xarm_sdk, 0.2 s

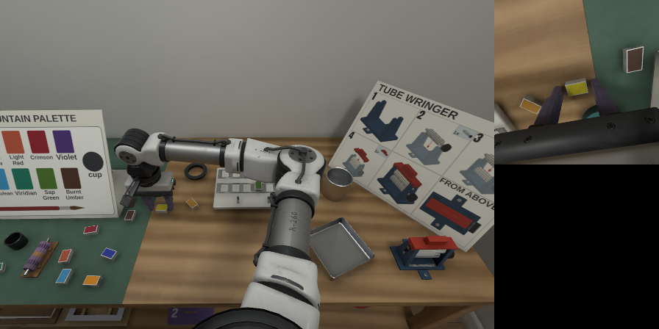R 664 248 24, 0 -1 -100, 0 100 -1, 46. Base. Head 0 45. Camera 251 0 602, 71 0 -71, 0 -100 0
arm.set_servo_cartesian([664.1, 247.6, 23.7, -179.4, 0.2, 180.0])
arm.set_gripper_position(353)
base.move(0.0, 0.0, 0.0)
head.move(0.0, 44.9)

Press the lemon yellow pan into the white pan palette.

arm.set_servo_cartesian([664.1, 247.5, 18.5, -179.4, 0.3, 180.0])
base.move(-0.1, -0.1, 0.0)
